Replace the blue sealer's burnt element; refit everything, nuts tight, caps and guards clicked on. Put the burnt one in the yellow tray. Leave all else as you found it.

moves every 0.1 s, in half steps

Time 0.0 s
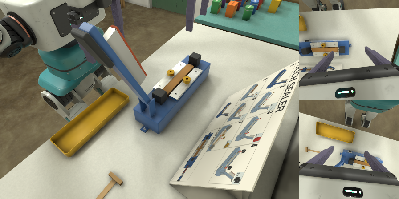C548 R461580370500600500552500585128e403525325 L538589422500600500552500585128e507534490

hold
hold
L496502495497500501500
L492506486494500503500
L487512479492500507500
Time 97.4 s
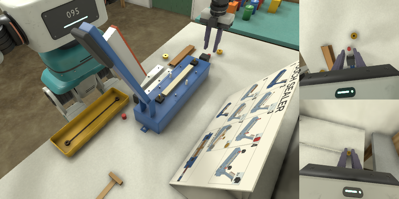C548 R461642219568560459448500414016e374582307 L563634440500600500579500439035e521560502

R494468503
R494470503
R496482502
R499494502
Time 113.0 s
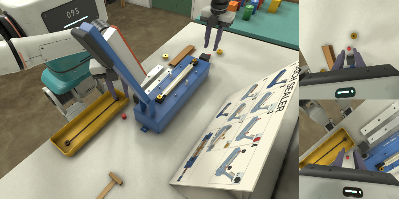C548 R463630366499600507598499519034e403551318 L563632440500600500579500439035e520560502

R503510458490414497500
R508508454493418496500
R508508454493424496500
R507508460495442497500
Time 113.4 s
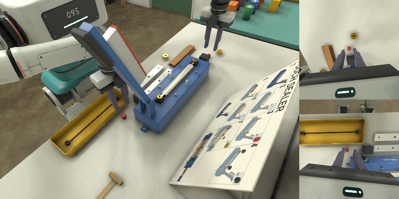C548 R465632356500600501570499571034e402555316 L563633440500600500579500439035e520560502

R504506472497464498500
R502504488498482499500
hold
R501500498
hold
R500502500 L500502500
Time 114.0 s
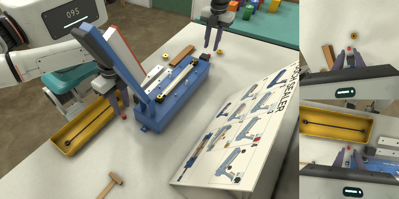C548 R465633353500600501561500579034e401556315 L563632440500600500579500439035e520560502

R500514500 L498514499
R500528500e504506500 L498528499
R500542500 L498542499
R500548500 L498550499
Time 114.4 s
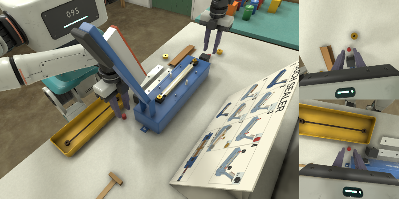C548 R465638353500600500561500579034e402558315 L563638440500600500579500439035e521561502

R500540500 L498542499
R500526500 L500526500
L500512500
R500504500
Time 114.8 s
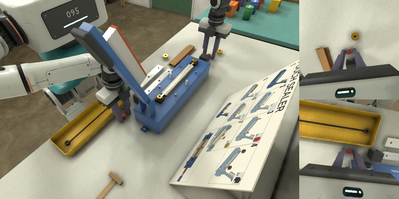C548 R465645353500600501561500579034e402561315 L563645440500600500579500439035e521563501

hold
R500500500500500500466 L500500500500500500465
hold
hold
hold
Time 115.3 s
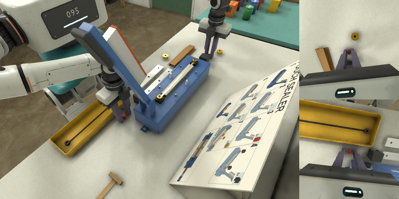C548 R465645353500600501561500579026e402561315 L563645440500600500579500439017e521563501

hold
hold
R500498500 L500498500
R500486500 L500486500
R500472500 L500472500e496484502
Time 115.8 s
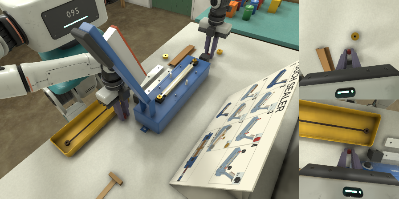C548 R465643353500600501561500579016e402561315 L563644440500600500579500439017e521563502

R500466500 L500466500
R500468500 L500468500
R500480500 L500480500
hold
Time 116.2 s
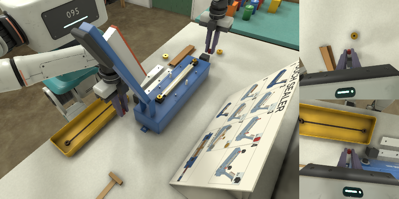C548 R465637353500600501561500579016e401558315 L563637440500600500579500439017e521560502

hold
hold
R502490504500504500500 L498492499
R508478509500514500500 L495480493
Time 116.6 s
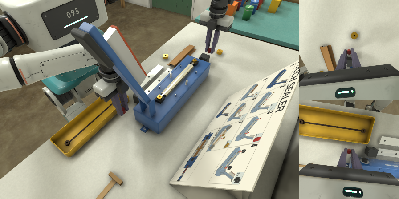C548 R466636354500600501564500577016e401558315 L562636440500600500579500439017e521560502

R526464524500534500500 L486468480
R543456538500556500500e546468533 L475458467
R556454543499570502500e555460545 L466456455
R565458539500576500500e559470550 L458458444
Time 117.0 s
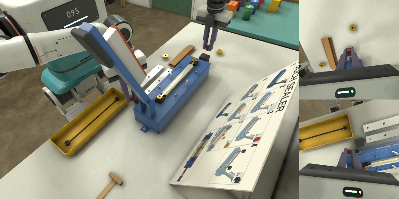C548 R476626362499600500591501542016e410551322 L556627432500600500579500439017e521557499

R570464530498580499500 L455462438
R572466520499580497500 L452464438
R569470504501580498500 L452468438
R563472490501580498500 L453472437e502474455
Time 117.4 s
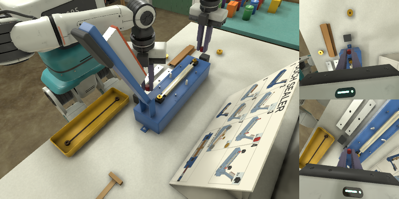C548 R491619365499600501598501482016e422548333 L546619418500600500579500439017e523552490

R553478475498576499500 L455478442e500472456
R542484466498568499500 L461482451
R528492470499548497500 L472492464
R515502478499528497500 L483498477
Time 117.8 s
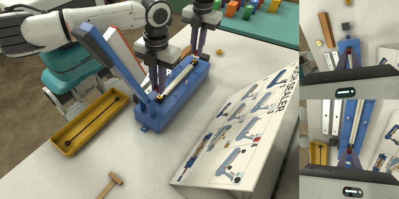C548 R499616359500600500581500441016e427547339 L538616408500600500579500439017e523548482

R506504490500514500500 L493500489
R502500497500504500500
R500500500
hold
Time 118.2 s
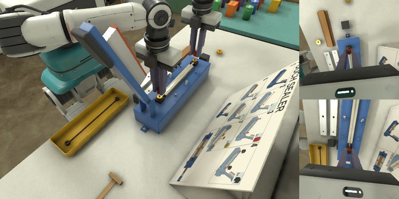C548 R499616358500600500579500438016e427548339 L538616407500600500579500439017e523548481

L500502500
R500508500 L500510500
R499516502 L502516501
R499522502 L502520501
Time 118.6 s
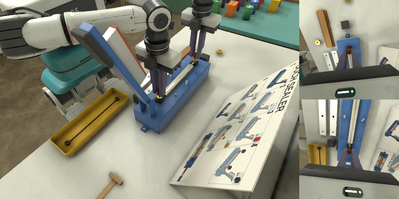C548 R499619358500600500579500438016e427548339 L538619407500600500579500439017e523548481

R500520500 L499520502
R500512500
L500504500
hold
hold
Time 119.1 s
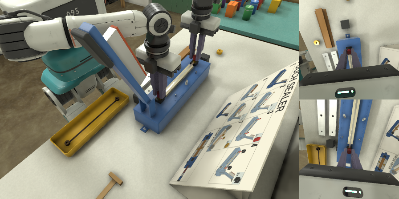C548 R499621358500600500579500438016e427550338 L538621407500600500579500439017e523550481

R500506500 L500506500
R500514500 L500514500
R498518499 L500518500
R498522499 L500522500
